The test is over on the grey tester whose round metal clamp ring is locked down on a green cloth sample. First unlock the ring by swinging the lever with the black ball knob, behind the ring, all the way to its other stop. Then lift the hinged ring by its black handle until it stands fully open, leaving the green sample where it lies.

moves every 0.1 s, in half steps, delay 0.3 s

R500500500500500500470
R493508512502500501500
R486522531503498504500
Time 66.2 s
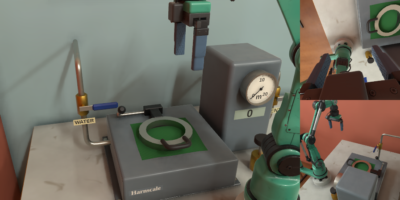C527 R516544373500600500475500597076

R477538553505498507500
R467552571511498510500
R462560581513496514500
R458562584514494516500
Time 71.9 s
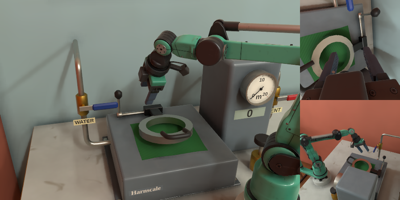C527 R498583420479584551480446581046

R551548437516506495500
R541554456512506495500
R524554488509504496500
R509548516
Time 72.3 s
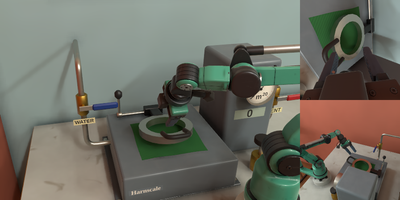C527 R511588402487575565481434572046

R500538525501502498500
R498524521
R498512512
hold
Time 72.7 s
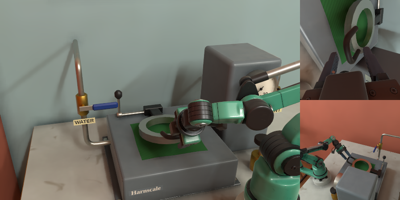C527 R517600399490570571482429568046

hold
hold
R500500500500500500460
R500500500500500500460
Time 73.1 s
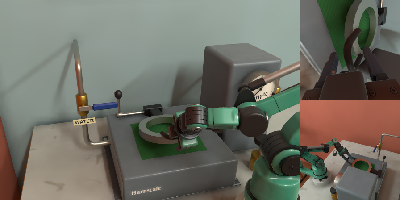C527 R517603402491570571482429568046

R500500500500500500460
hold
hold
R500500500500500500475
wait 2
R499490502497500501500
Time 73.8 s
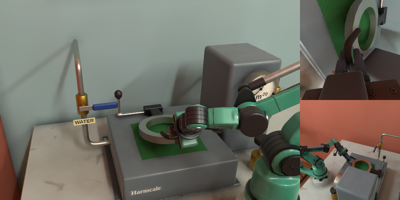C527 R517603402491570571482429568011

R497472505494500499500
R495452513490500497500
R493434521488500498500
R491422534486500497500
R489418542484500496500
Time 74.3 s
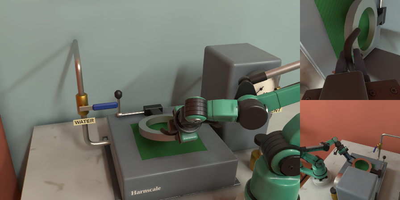C527 R516599403492573568481432571011

R486418552484500496500
R484420560484500496500
R483426566484500496500
R482436568485500494500
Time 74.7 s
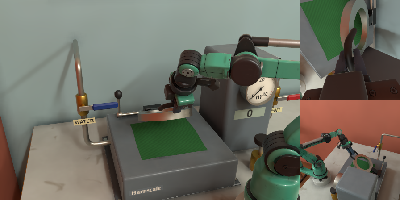C527 R515583409494582557479443579011

R482446568485500494500
R483456566486500497500
R484466560489500499500
R487474550492500498500
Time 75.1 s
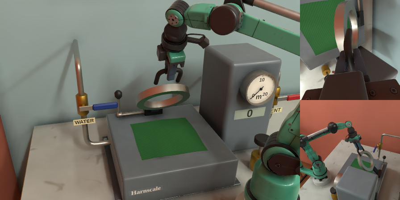C527 R511568423497589546477455586011

R489482537495500497500
R491488529496500498500
R495492522498500499500
R496496516498500499500
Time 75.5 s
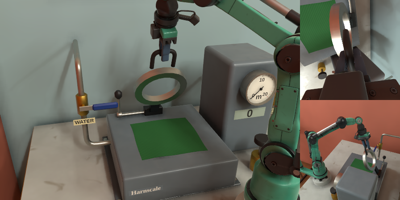C527 R508561434499593537476464590011

R497498510
hold
hold
R498498508502500501534
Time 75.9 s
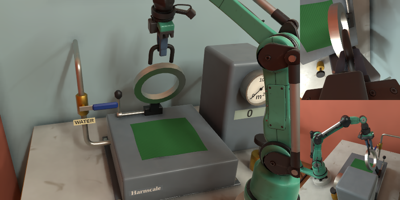C527 R507560438500594534476467591011

hold
hold
hold
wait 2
R499498497
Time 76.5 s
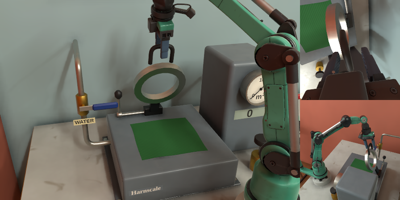C527 R507559439500594534476467591045

R499482493
R501464485500500500530
R507450470
R512446456
R519458442
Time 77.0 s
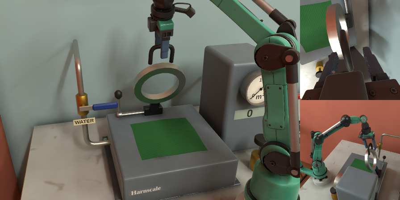C527 R507558438500594534476467591045

R526476437
R529490441
R526498446
R521502457
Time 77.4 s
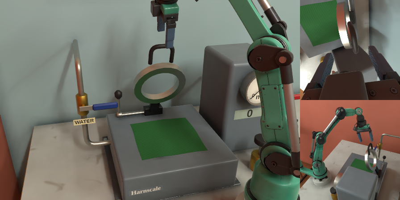C527 R509548429500594534476466591075

R517502468
R509500482
hold
R501500498
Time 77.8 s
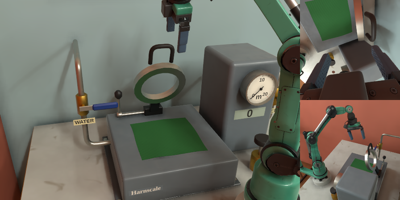C527 R515546418500594535476466591075

hold
hold
hold
hold
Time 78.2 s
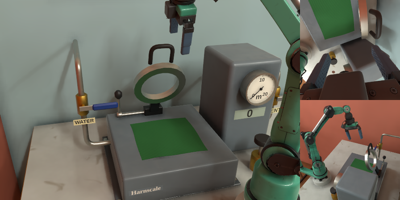C527 R516547416500594534476466591075

hold
hold
hold
hold
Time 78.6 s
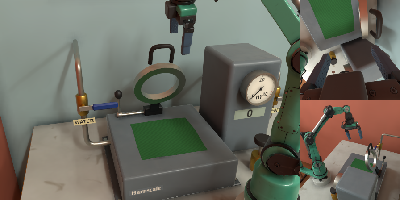C527 R516547416500594534476467591075

hold
hold
hold
hold
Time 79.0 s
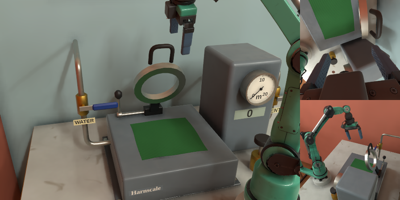C527 R516547416500594534476467591075

done
